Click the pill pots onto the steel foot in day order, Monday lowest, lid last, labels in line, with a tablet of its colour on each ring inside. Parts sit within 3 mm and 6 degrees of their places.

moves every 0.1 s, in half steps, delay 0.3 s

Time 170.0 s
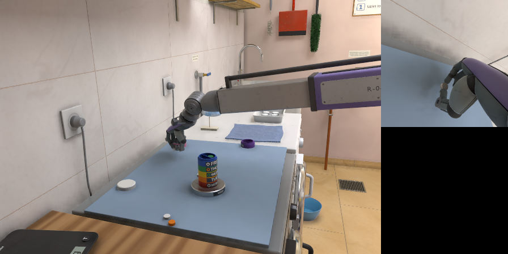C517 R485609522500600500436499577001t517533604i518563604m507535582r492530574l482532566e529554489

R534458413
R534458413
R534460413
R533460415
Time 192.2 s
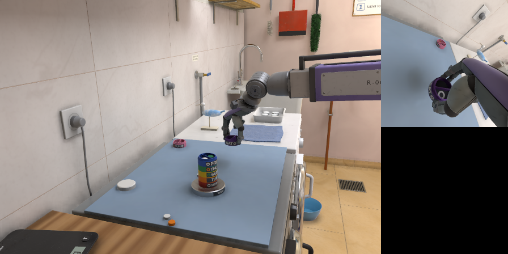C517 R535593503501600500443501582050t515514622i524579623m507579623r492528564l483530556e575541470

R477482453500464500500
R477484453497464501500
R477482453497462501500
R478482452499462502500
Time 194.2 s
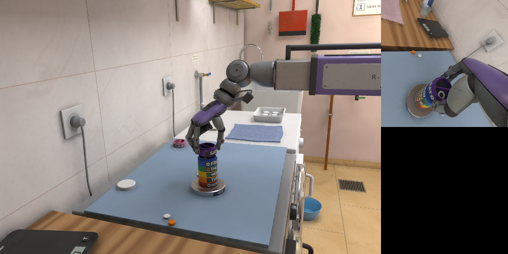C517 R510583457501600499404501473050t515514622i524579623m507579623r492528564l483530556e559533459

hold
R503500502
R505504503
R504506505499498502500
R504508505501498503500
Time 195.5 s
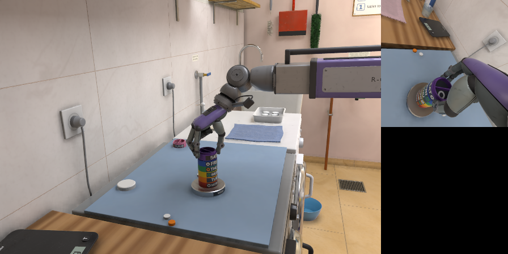C517 R510587457500600500404500472050t515514622i524579623m507579623r492528564l483530556e560536460

hold
R502498501499498502500t502533490i498482498m499482495l501501501
R502498501499496502500t503541485i498477496m499478493
R503500502t503543484i498475495m499476492
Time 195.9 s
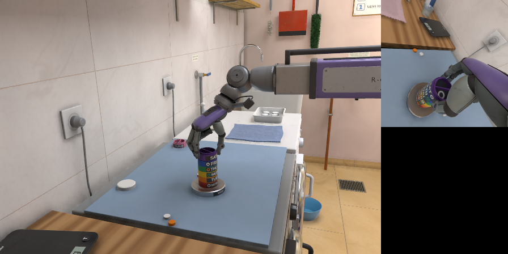C517 R510587457500600500404500472050t517514622i524579623m507579623r492529564l483530556e560536460

R503504499500498500500
R503508499
R502512501
R502516501
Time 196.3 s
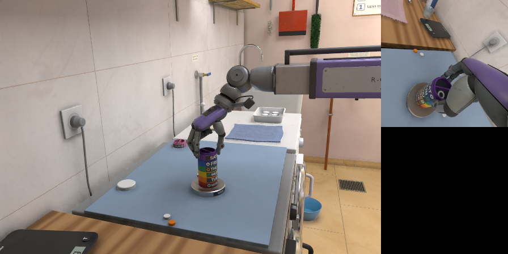C517 R510587457499600499405499470048t517515622i524579623m505578623r492529564l483531557e560536460

R502518501
R502520501t503544482i498477496
R502522501
R502522501
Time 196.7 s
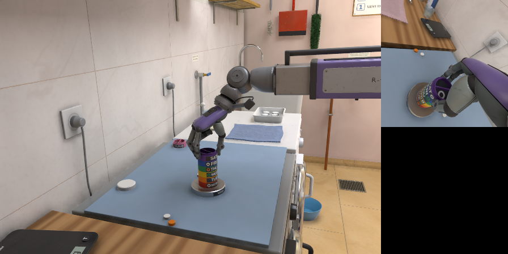C517 R511588457499600499405499470048t517515622i524578623m505578623r492529564l483531557e560537460

R501520503
hold
hold
hold
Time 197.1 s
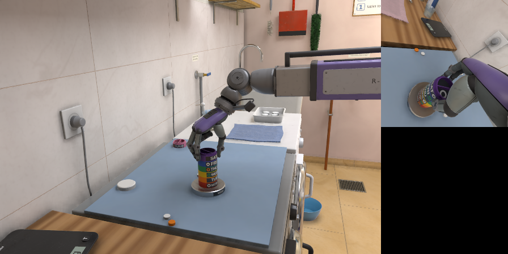C517 R511589457499600499405499470048t517516622i524579623m505579623r492529564l483531557e560538460

R501512503
R501508503
R501502503
R501496503
R501492503
R502490501
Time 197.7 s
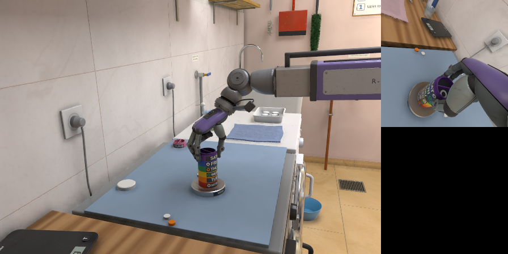C517 R511589457499600499405499470048t518516622i524579623m505579623r492529564l483531557e560538460

hold
hold
R503498502
hold
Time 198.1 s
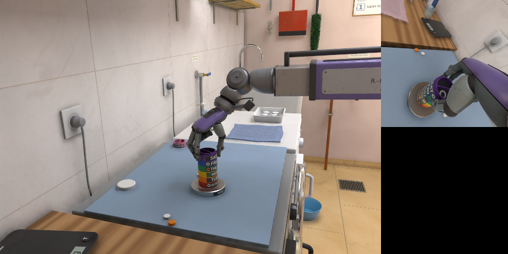C517 R511588457499600499405499470048t518516622i524579623m505579623r492529564l483531557e560537460

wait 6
R502498501t501532490i498484498m501483496
Rt500510499i499495500m500495499r500500499
Rt500499500i500501500m499500500r500499500
Rm500501500r499500500
Ri500501500m500501500r500500499
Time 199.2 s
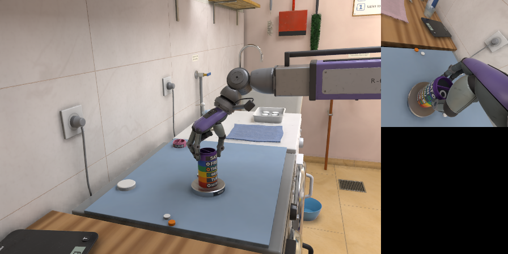C517 R511588457499600499405499470049t518515622i524579623m505580623r492529564l483531557e560537460

Rt500500499m500501500r500501500
Rt500498500i500503500m500503500
Rt499493500i500507500m500507500r500500503l500500502
Rt497493500i499508500m501507500r499499506l500500508
Rt497497500i499504500m501504500r499499507l500499508
R503496499t498501500i499499500m501500500r499502508l500501506
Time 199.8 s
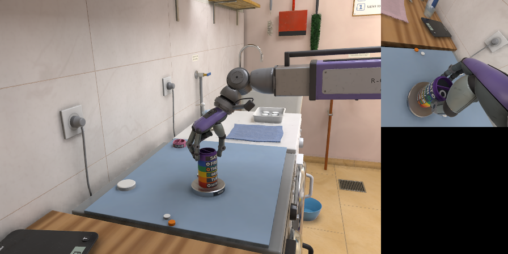C517 R511588457499600499405499469056t518512622i525583623m505583623r493529565l483531557e560537460

R502486501m501498500l500500502
R502474501i500498500r500502505l500501502
R502466501501500498500t500501500r500501503l500501506
R502464501
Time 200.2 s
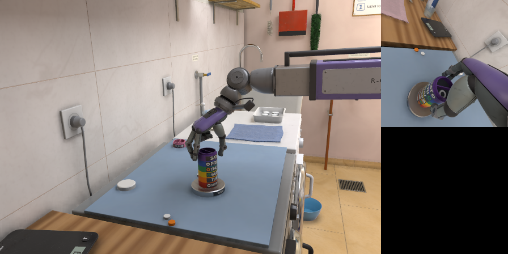C517 R511588457499600499405499469065t515507622i524587623m506588623r492530574l482531565e560536460

R502468501
R502478501
R502488501
hold
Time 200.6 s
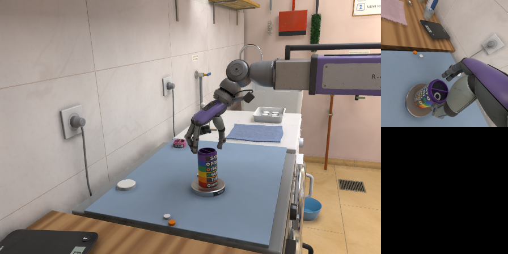C517 R510581457500600500405500469063t515509622i524586623m506586623r492531578l482532570e559531460

hold
hold
hold
R503498502
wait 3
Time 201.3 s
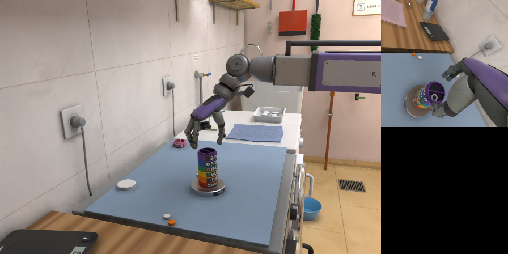C517 R510579457500600500405500469063t515509622i524586623m506586623r492531578l482532570e559530460

Rt500499500i500501500m500499500
Rt500495500i498506499m499489498
Rt500489501i495512498m498471489
Rt500484500i494515496m499459475
Rt500486499i494511496m501464469
hold
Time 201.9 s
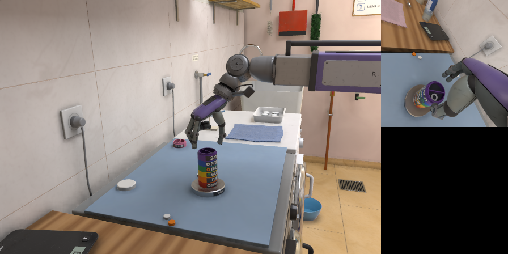C517 R511579458500600500405500469064t515504623i521592622m505573620r492531578l482532570e559530460

hold
Rt500499500m500497494
Rt500501500
R503500502t500505500i500497501m500499498
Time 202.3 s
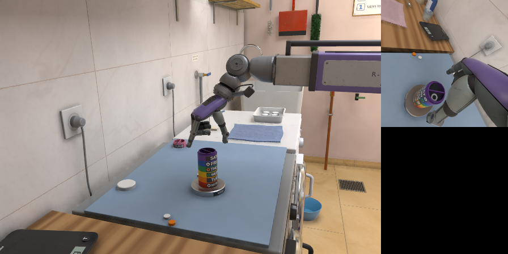C517 R511579458500600500405500469065t515490622i516603619m506538590r492531578l482532570e559530460

R501502505500502500500t500509500i500494502
R501506510t500510500i500491502
R500512516500504500500t500510499i500490502
R497518520500504500500t500510494i500491498
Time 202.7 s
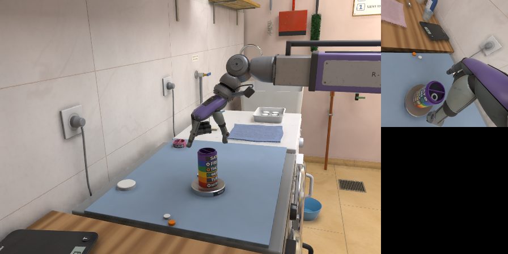C517 R511580458500600500405500470058t515495622i515600620m506536587r492531578l482532570e559530460

R495520523500504500500t500511488i500491493
R496522526500506500500t500510487i500491488
R498522527500506500500t501509490i501491486
R497522524500504500500t501509494i501490491
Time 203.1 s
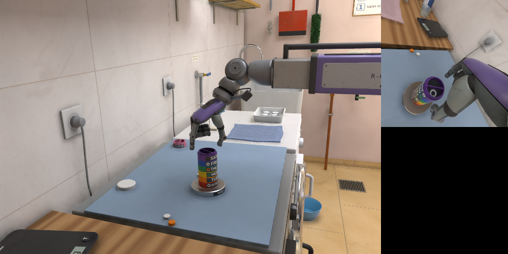C517 R510584462500600500404500472038t515509616i515588619m506536587r492531578l482532570e558533463

R496524521500504500500t501510496i501490496
R497528520502504501500t501510498i501490499
R497528520502504501500t501504498i501494499
R499526518500504500500t501502499i501495499
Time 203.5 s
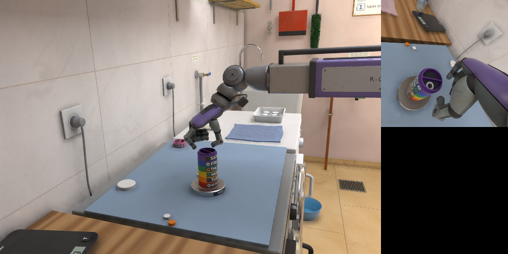C517 R508589467501600500403501476020t516521605i516575606m506536587r492531578l482532570e557538467

R499528518500504500500
R499528518500504500500t500502500i500498500
R499528518500504500500t500501499i500497499
R499528518500504500500t500506498i501492497m500499497r500499496l501500498
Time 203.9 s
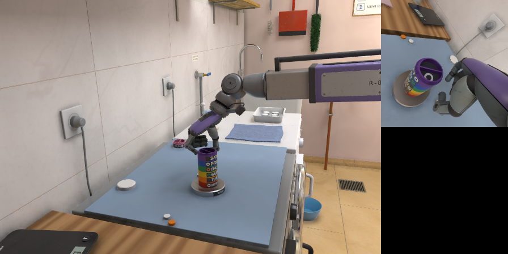C517 R507596471501600500402501479011t518526604i518568605m506536587r492531578l482532570e556543469

R499526518502504501500t500501500i500501500m500501500r500500499l500500501
R499528518502504501500i500503501m500501501
R499528518500504500500r500500501
R497528520500504500500m500500501l500501501
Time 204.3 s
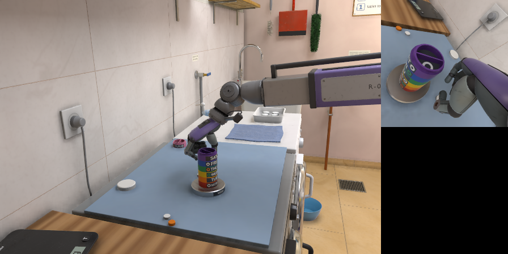C517 R507602474501600500402501482004t518530603i518563604m506536585r492531577l482532569e555548472

R499528518500504500500
R498526515500504500500
R498520515
R500516512500502500500
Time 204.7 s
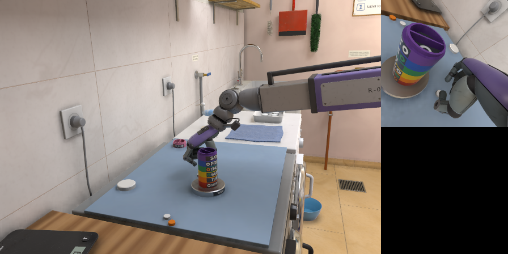C517 R506609478501600500401501485009t518528604i518567605m506537587r492531578l482532571e554554475

R500510507
R501504503
R502500501
hold
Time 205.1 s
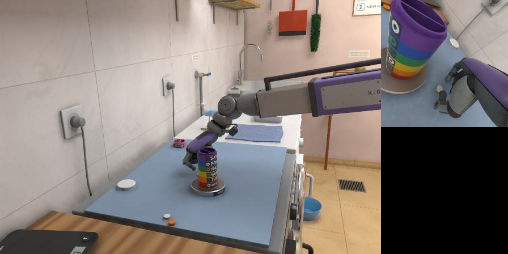C517 R505613481501600500401501486009t518528604i518567605m506537587r492531578l481532571e553557477

hold
R502506501501500503500
R502514501
R502520501
R502520501
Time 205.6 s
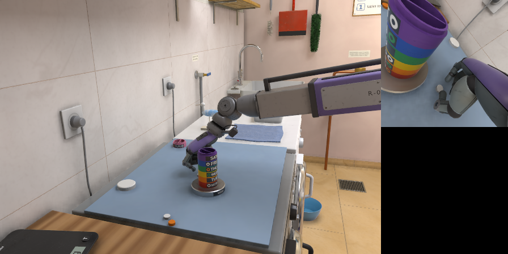C517 R505613481501600500401501486009t518528604i518567605m506537587r492531578l481532571e554558477

R503516499
R503510499
hold
Ri499500501
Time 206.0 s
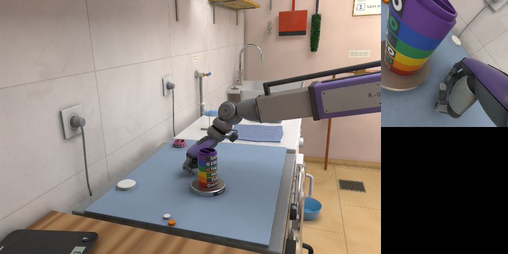C517 R505618481500600500401500486009t518528604i518567605m506537587r492531578l481532571e554562477

R503502499500500500500
Ri499500502
Rt500501500
Rt500505500i500496500
R502504501
hold
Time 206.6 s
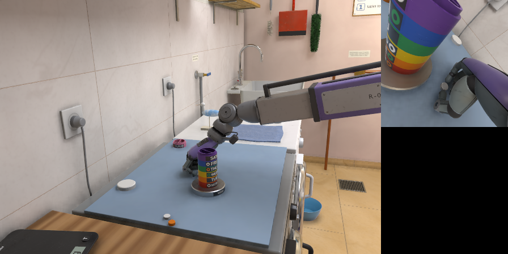C517 R505618481499600500401499487008t518529604i518567605m506537587r492531578l481532571e554562477

Rt500502500i501496500
hold
Rt500501500
Rt500502500i500496500
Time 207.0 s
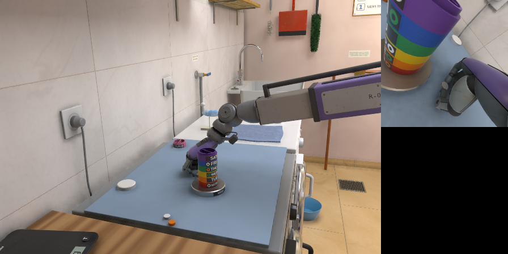C517 R504618481499600500401499487003t518533604i518565604m506536587r492531578l481532571e554562477

Rt500499499i500499500m500500499l501500500
Rm500499497r500499497l501499498
R504502500t500500499i500498500m500498496r500499496l501499496
R504496500m500498496r500499496
R504488500500502500500m500499496r500499496l501500497
R504470498500506500500
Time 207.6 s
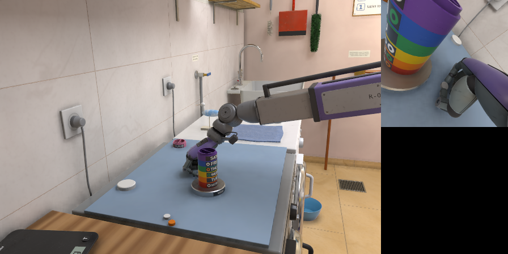C517 R505618481499600500401499487002t517533603i518565604m506536585r492531577l482532569e554562477

R505450491500510500500t500502500r500500497
R508432486500518500500i500498499
R510418480500526500500m500499499
R513408475500532500500l501500500
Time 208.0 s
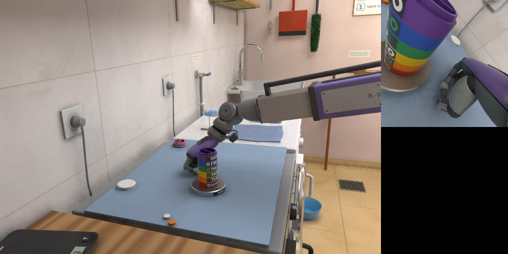C517 R505614480500600500401500490001t517533603i518563604m506535581r492530573l482531565e555557475

R514406473500536500500
R514416473500538500500
R514430473500538500500
R513450475500538500500
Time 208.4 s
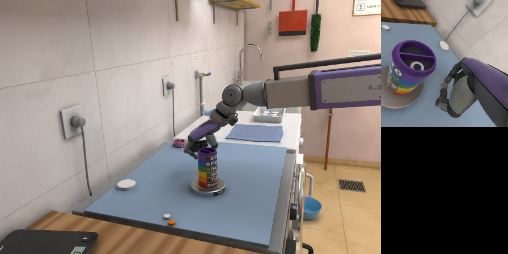C517 R507596476500600500400500510000t517534604i518563604m506534580r492530572l482531565e559542465

R512468472500538500500
R512486472500536500500
R514498473500538500500
R514504473500538500500
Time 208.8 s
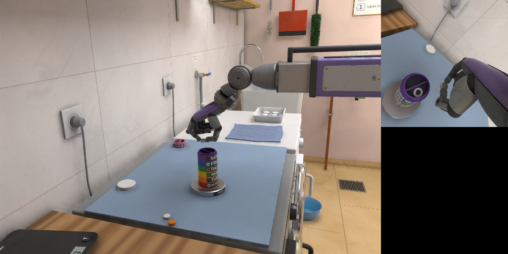C517 R509583470500600500407500538000t517534604i518563604m506534580r492530572l483531565e561532453

R511504474500536500500
R512506477500534500500
R511506481500530500500
R508502486500520500500
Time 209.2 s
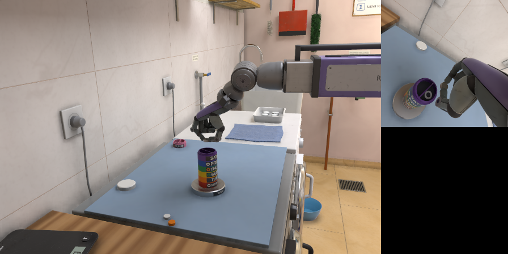C517 R512583464500600500421499562000t517534604i518563604m506534580r492530572l483531565e561533442

R505500491500512500500
R505500496
R503500499
hold
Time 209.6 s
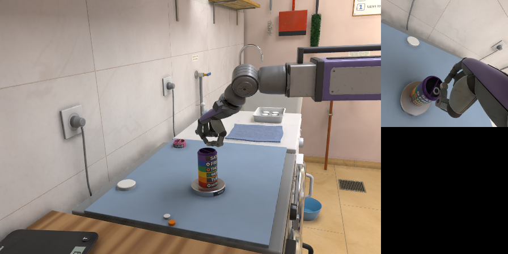C517 R513584460499600501434499575000t517534604i518563604m506534580r492530572l483531565e560534437

hold
R502502501498500499500
R502506501
R502508501
R502510501
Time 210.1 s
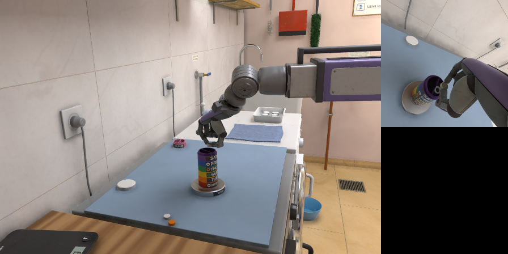C517 R514584460500600500435500576000t517534604i518563604m506534580r492530572l483531565e559534436

R503508502
R503504502
hold
R503500499
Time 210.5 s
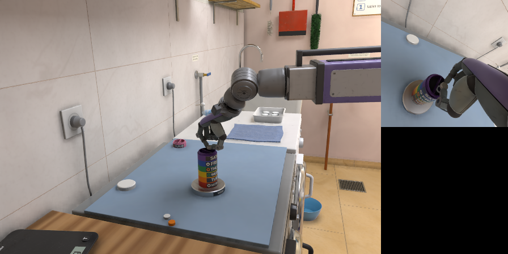C517 R514587460500600500435500576000t517534604i518563604m506534580r492530572l483531565e559536437

hold
hold
Ri500499500
Rt500501500
Rt500499500i500501500r500499500l501500500
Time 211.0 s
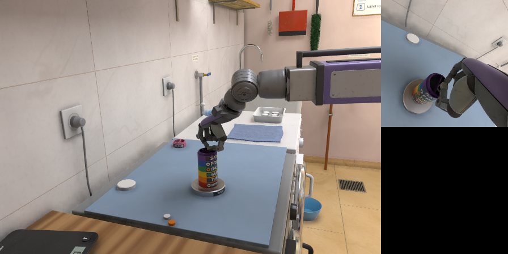C517 R514587460500600500435500576000t517534604i518563604m506534580r492530572l483531565e559536436

R502498501r500499500l501500500
Rt500498500i500501500r500501500l500500501
Ri500501500r500501500l500500501
Ri500501500l500501500
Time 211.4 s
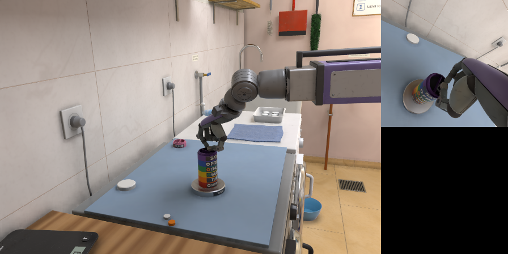C517 R514587460500600500435500576001t517533604i518564605m506534580r492530572l483531565e559536436

Rt500498500m500501503r500500502l500501502
Rr499501503
R502490501m500501503
R502482501m500501503r499501503l500501502
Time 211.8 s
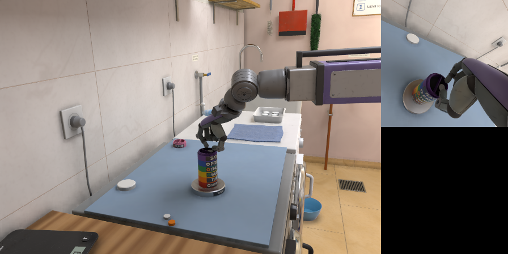C517 R514587460500600500435500576003t517531604i518565605m506534580r492530573l482532565e559536436

R502474501m500501503r500500502l500501502
R502468501m500501503
R502470501r500500501
R502478501m500501502l500500502
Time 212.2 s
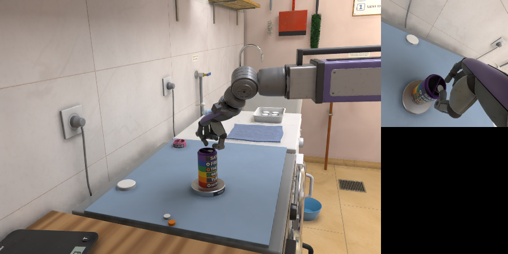C517 R514584460500600500435500576005t517530604i518565605m507535584r491531577l482533568e559533437

R502488501
Rl500500501
Rl500500501
hold
